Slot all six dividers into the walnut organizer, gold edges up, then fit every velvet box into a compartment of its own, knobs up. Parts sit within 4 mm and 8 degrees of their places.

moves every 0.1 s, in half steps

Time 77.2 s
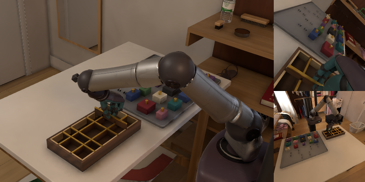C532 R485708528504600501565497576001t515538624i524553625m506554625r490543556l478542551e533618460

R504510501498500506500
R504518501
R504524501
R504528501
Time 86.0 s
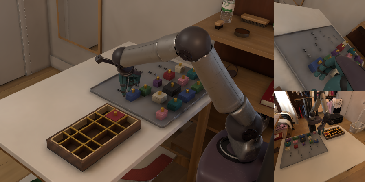C532 R500700564500600499528501596027t515526625i524568625m507568625r490540564l478539558e544605477

R553516633502504501500
R543532608502504501500
R532542577
R517536542
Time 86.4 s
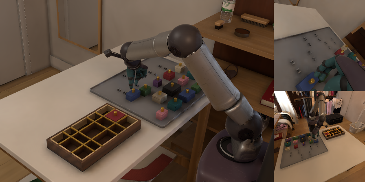C532 R507704582500600500530500595026t515526625i524567625m507568625r490540566l479539559e540609488

hold
hold
hold
hold
hold
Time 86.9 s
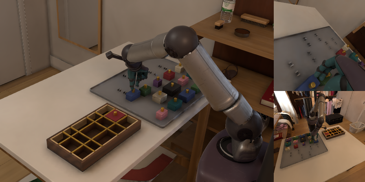C532 R508707585500600500530500595026t515526625i524567625m507568625r490540566l479539559e539611490

R502514501t500506500i500495500m500495500
R500528500
R500534500t500505500i500494500m500494500
R502528501t500505500i500494500m500494500
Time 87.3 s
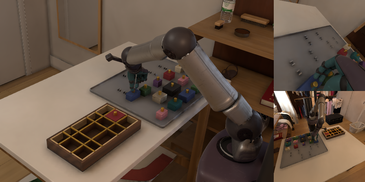C532 R507710585500600500530500595016t515532625i524562626m507563626r490540566l479539559e537612490

Rt500505500i500494500m500494500
Rt500505500i500494500m500494500
Rt500500499i499494500m500494500
Rt500504499i499498499m499498499
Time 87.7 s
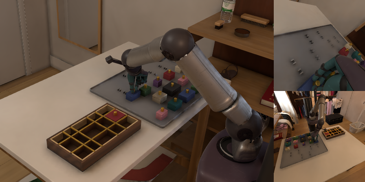C532 R508712585500600500530500595007t515534625i524556626m507557626r490540566l479539559e536613491

Rt500508497i499497498m499497497r500501498l500501498
Ri499499499m499499498r500500497l501500497
R503500499t501509498i499497499m500498499l501500497
R503494499t501507498m500497499r500500497l501500498
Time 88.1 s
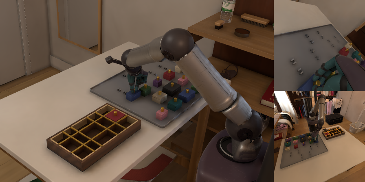C532 R508712585500600500530500595007t515535624i524556626m506557625r491540563l479539557e536613491

R502470501l500501498
R499440496
R485408478r499501498l500501498
R468394451
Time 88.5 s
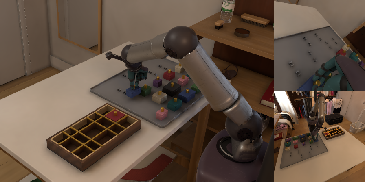C532 R507705584500600500530500595006t515535624i524556626m506557625r490540561l479540555e539610489

R444412417500498500500
R426440391
R415472375500496500500
R410490369
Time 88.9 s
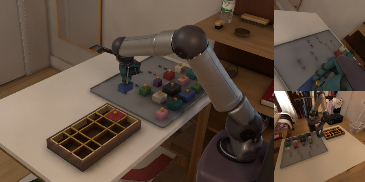C532 R497693569500600501529499596006t515535624i524556626m506557625r490541560l479541554e543606479

R410504369
R415516373498498499500
R432532398498498499500
R452542426
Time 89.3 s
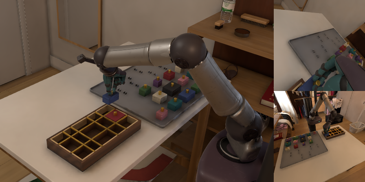C532 R482695549500600500528500596006t515535624i524556626m506557625r490541560l479541554e541609470

R475536462
R490522482
hold
hold
